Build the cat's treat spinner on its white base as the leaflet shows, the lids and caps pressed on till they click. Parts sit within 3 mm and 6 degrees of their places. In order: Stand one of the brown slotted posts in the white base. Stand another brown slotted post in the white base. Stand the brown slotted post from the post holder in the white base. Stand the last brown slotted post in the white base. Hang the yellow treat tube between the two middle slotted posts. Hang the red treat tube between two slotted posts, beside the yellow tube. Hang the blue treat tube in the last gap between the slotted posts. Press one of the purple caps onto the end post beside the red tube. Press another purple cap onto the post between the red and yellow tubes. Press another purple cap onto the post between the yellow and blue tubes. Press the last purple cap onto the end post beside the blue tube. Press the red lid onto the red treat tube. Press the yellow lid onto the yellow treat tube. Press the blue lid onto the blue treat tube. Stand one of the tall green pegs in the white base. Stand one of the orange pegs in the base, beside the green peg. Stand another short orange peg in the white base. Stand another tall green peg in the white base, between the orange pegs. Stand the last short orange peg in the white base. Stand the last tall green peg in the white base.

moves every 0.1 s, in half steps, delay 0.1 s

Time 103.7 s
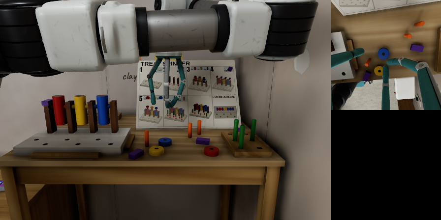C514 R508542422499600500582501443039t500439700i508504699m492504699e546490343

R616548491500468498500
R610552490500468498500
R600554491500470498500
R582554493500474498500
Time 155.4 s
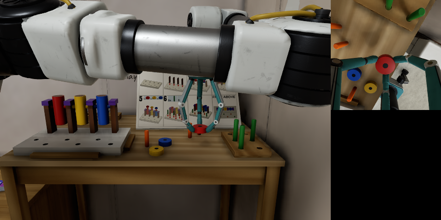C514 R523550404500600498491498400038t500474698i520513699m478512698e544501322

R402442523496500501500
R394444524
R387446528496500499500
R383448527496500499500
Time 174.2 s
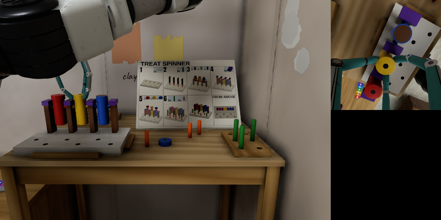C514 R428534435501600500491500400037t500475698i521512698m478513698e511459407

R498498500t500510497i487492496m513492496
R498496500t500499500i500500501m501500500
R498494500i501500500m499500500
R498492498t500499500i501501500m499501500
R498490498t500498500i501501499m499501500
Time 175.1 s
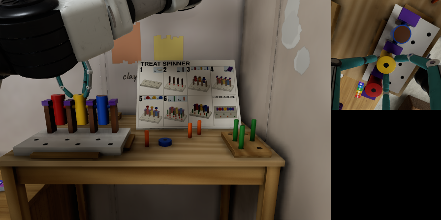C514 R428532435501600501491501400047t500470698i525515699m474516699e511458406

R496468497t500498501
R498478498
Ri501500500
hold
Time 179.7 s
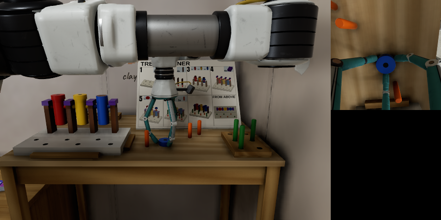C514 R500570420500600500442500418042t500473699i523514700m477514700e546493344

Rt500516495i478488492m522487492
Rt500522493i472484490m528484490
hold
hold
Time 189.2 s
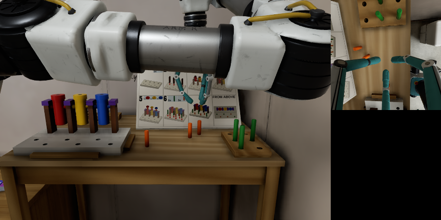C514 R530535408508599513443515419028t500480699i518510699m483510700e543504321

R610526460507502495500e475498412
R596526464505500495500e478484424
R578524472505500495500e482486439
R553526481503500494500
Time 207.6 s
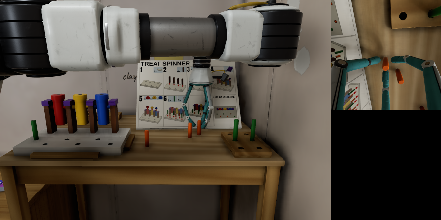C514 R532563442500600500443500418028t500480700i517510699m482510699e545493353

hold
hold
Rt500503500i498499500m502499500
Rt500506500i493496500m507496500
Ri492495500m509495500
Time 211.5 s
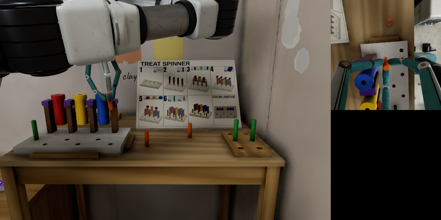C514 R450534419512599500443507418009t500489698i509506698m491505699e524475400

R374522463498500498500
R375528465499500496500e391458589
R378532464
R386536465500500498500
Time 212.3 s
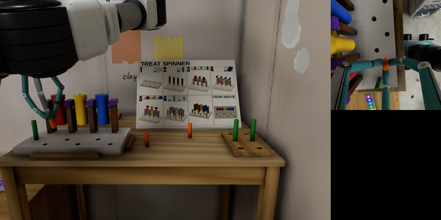C514 R411546407517599500443510418009t500489698i509506698m491505699e482469429

R477536491
R491522495
R496510497
hold
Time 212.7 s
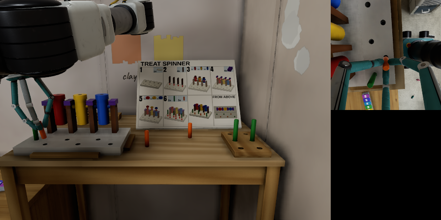C514 R407552406517598500443510418009t500489698i509506698m491505699e479472431

hold
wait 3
R498500498
hold
hold
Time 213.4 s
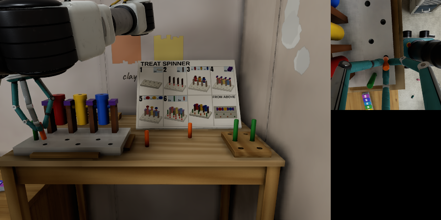C514 R407553406517599500443509418009t500489698i509506698m491505699e479472431

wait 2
R498502498
R500508498
R500512498500500502500
R502512498
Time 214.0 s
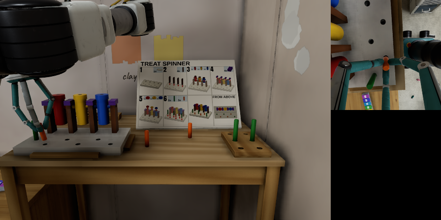C514 R407554406517599500443509418009t500489698i509506698m491505699e479473431

R500510498
R500510498
R496508499
R492504499
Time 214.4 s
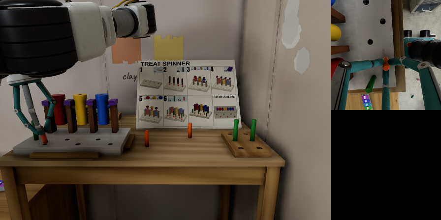C514 R407556406516599499443509418009t500489698i509506698m491505699e480474431

R496500497499500508500
R504500497500500518500
R514500498501500526500
R516504498503500527500
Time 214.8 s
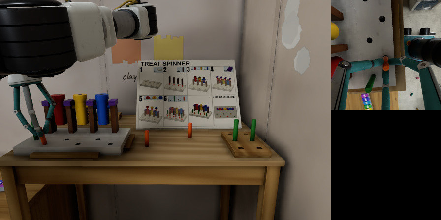C514 R407557406510600499442505418009t500489698i509506698m491505699e488477428

R512508498501500520500
R504510499
R500512498t500507498i488492495m513492495
R496512497
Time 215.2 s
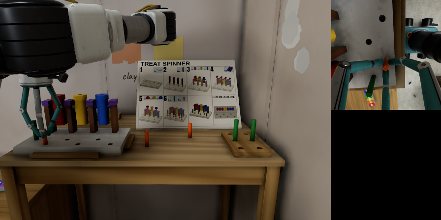C514 R409558406498600500442499418009t500489698i509506698m491505699e496481425

R496512497
R498512498
R498512498
R498510498
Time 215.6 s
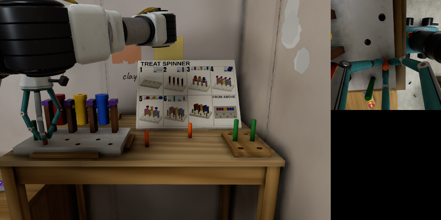C514 R409561406498600500442499418009t500488699i510505698m491505699e496482425

hold
hold
R498500500t500507498i490495496m510495496
R498498500t500503500i496498499m504498499
R498496500t500499500i501500500m499500500
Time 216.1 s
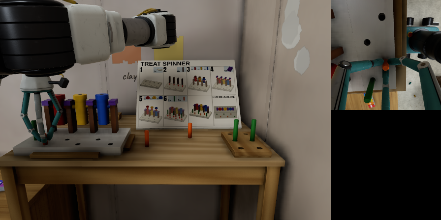C514 R408561406498600500442499418010t500488699i510505698m491505699e496482425

R498494498t500499500i501500500m499500500
R498492498t500498500i501501500m499501500
R498488498t500498500i502501500m498501500
R498480498t500495500i504503500m495503500
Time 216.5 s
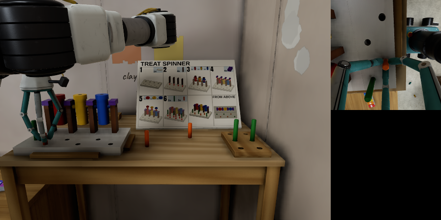C514 R409560406498600500442499418014t500486699i512506699m489506699e496482425

R498470498t500495500i505503500m494503500e511478491
R498458498t500496500m495503500
R498454498t500498500i503502500
R498466498
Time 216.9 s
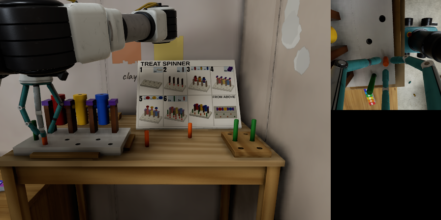C514 R409554406498600500442499418026t500480699i517509699m483509699e496477424

R498482500t500499500
hold
hold
R496498497
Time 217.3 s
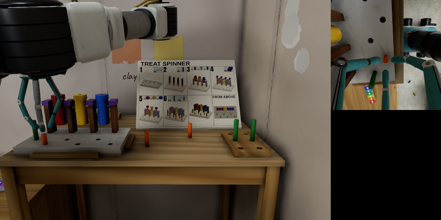C514 R409552406498600500442499418028t500480699i518510699m482510699e496476424

R498496498
R510488499
R526480501
R552476503
R574478506
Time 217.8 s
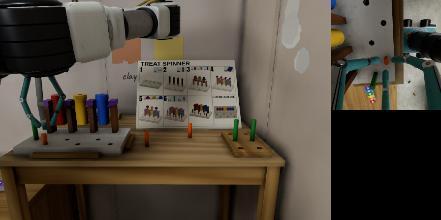C514 R412550407498600500442499418028t500480699i518510699m482510699e499476422

R598482509
R612484511
R621488512500500498500
R625490513
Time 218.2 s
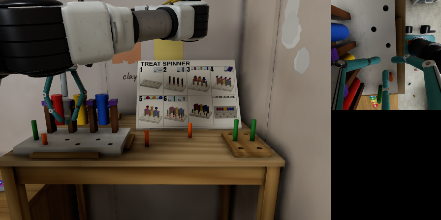C514 R429547409498600500442499418028t500480699i518510699m482510699e517478408

R625494513
R625498513e583528358
R627500513499500496500e571526358
R625502513e557526362
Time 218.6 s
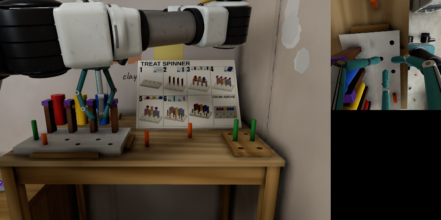C514 R456547412498600500442499418028t500480699i518510699m482510699e538484378

R621504512501500496500
R614510511
R599514511
R582518509
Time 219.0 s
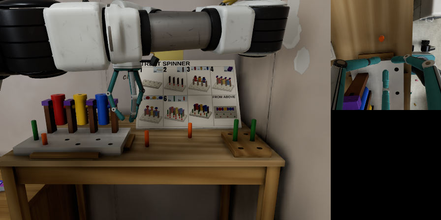C514 R477548414499600500442499418028t500480699i518510699m482510699e544489358

R556522505
R532522502
R514516502
hold
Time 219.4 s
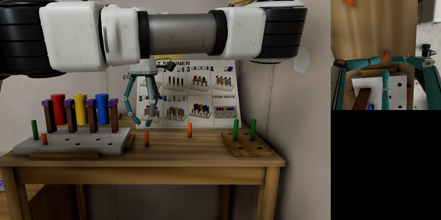C514 R485552415499600500442499418028t500480699i518510699m482510699e545491351

hold
hold
R498514498
R498532498
R498544498
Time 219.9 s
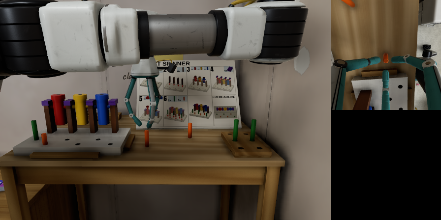C514 R485553415500600500442500418028t500480699i518510699m482510699e545491351

R496542497
R496532499
R496522497
hold
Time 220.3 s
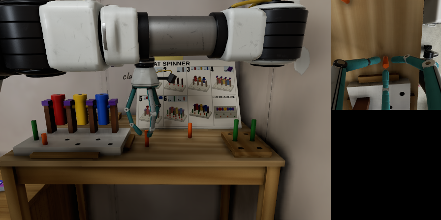C514 R485562415500600500442500418028t500480699i518510699m482510699e545493350

R498502498
hold
hold
Rt500505500i496498500m504498500
Rt500511500i492495500m509495500
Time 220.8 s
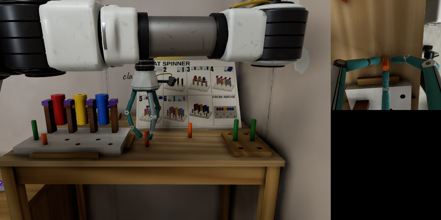C514 R485563415500600500442500418028t500480699i518510699m482510699e545493350

Rt500502499i497499499m503499499
Rt500506498i492495498m509495498
Rt500503501i498499501m502499501
Rt500502501m502499501
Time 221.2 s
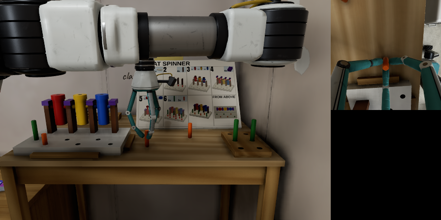C514 R485563415500600500442500418015t500486698i512507698m489506698e545493350

Rt500499500i499500500m501500500
Rt500503497i493496496m507496496
Rt500508496i488493494m512493494
Ri489494495
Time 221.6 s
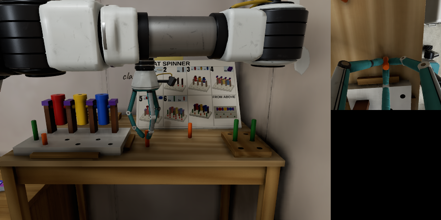C514 R485563415500600500442500418011t500487698i510506698m491505698e545493350

Ri490495496
Rm510495496
hold
hold
R498490500
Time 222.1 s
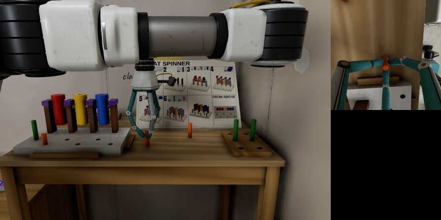C514 R485563415500600500442500418009t500488698i509506698m491505698e545493350

R496484499
R492474499500500498500
R486470496
R474468495501500496500
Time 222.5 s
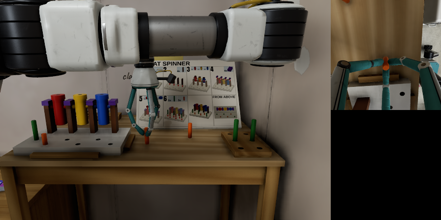C514 R485559415500600500442500418009t500488698i509506698m491505698e545492351

R463468491501500496500
R447472489499500494500
R437474488499500494500e493482556
R427476488499500494500
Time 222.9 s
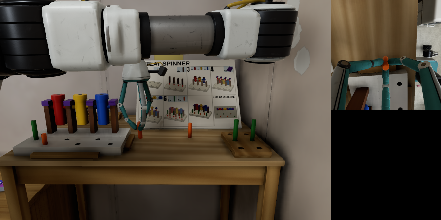C514 R477554414504600500442502418009t500488698i509506698m491505698e544490360

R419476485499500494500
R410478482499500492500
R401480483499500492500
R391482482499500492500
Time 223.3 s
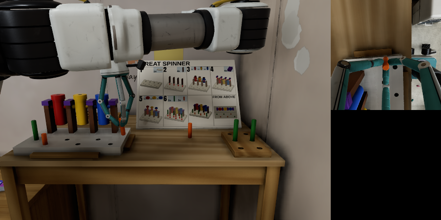C514 R464551411508600500442504418009t500488698i509506698m491505698e540486373

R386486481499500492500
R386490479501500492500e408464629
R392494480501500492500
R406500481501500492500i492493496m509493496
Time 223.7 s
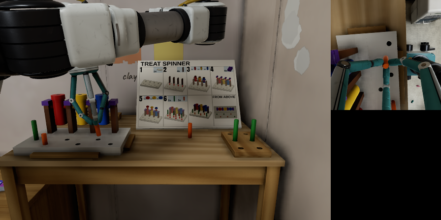C514 R443549408514599500443508418000t500493696i505503696m496503696e520478405

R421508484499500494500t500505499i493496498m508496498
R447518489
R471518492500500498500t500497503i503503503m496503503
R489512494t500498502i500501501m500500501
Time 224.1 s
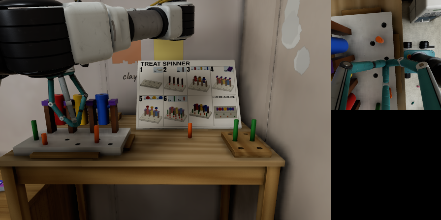C514 R432552406518598500443510418000t500493697i506503697m495503697e507477417

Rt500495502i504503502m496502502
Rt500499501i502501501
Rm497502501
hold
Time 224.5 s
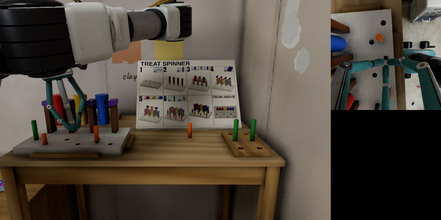C514 R432552406518598500443510418007t500490700i509505699m492504699e507477417

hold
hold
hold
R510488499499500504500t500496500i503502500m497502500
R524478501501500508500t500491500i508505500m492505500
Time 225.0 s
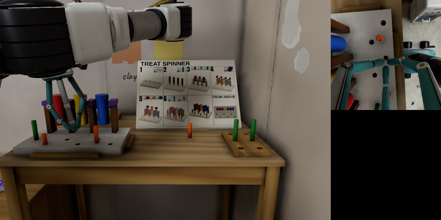C514 R432552406518598500443510418007t500490700i509505699m491505699e507478417

R544466504500500514500t500490500i509505500m492505500
R556460505500500516500
R564462506500500518500
R562470506502500518500
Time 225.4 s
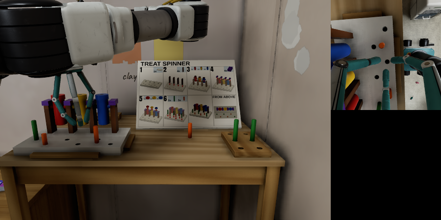C514 R440547407509600500443505418028t500479700i517510699m483510700e524479401

R546490504500500514500
R526508503501500508500
R508514501
hold
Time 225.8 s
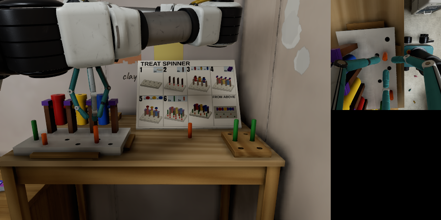C514 R447546408500600500442500418028t500479700i518510699m483510700e532483389

R496500499500500500500
hold
hold
R498516500
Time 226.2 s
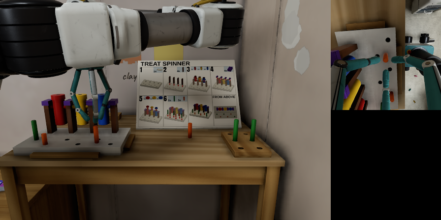C514 R447546408500600500442500418028t500479700i518510699m483510700e532483389

R500532500
R500544500
R500542500
R498534498
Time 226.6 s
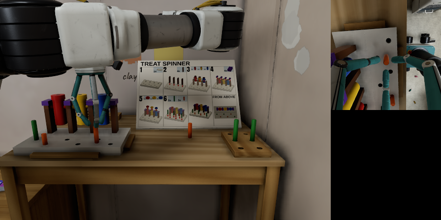C514 R447551408500600500442500418028t500479700i518510699m483510700e533486389

R496522497
R498510498
hold
R498500498
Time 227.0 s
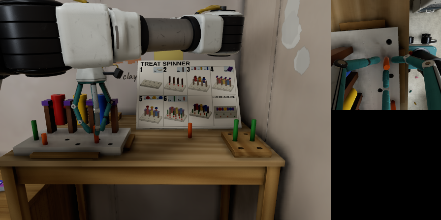C514 R447556409500600500442500418028t500479700i518510699m483510700e533488389

hold
hold
Rt500506500i496498500m505497500
Rt500511500i491495500m509495500
Rt500504499i495497499m505497499
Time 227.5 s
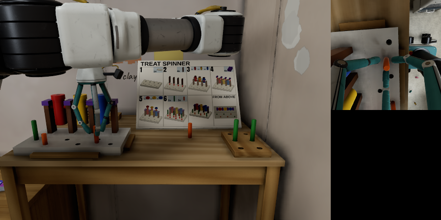C514 R448556408500600500442500418026t500480700i517510699m484510700e533488389

Rt500502500i499500500m501499500
Rt500501500i501500500m500499500
Rt500507499i494497499m506496499
Rt500510497i489493496m512493496
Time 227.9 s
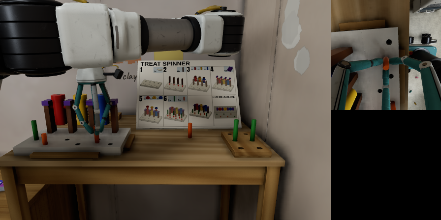C514 R448556408500600500442500418015t500487700i513507699m488507699e533488389

Rt500501500i501500500m501500500
Rt500504499i496498499m505498498
Rt500508497i490494496m510495496
Rt500511496i485492494m514492494
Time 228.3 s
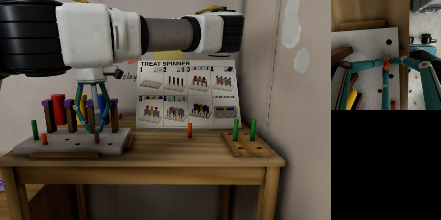C514 R448556408500600500442500418011t500490699i512507699m490506699e533488389

hold
Rt500509497
hold
hold
R496490497m513493495
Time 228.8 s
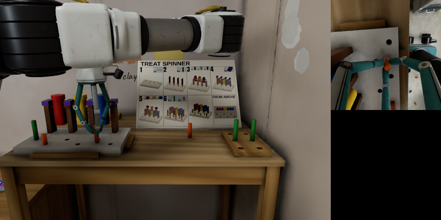C514 R448556408500600500442500418009t500491699i511507699m491505699e533488389

R496484497
R494474497500500498500e503486496
R492468497501500496500e495480505
R480464497499500492500e478472531
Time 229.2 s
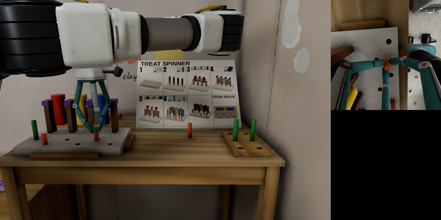C514 R447554408500600500442500418009t500491699i511507699m491505699e533487389

R465466493499500490500
R449474491500500486500
R437484488500500484500
R431498489500500484500
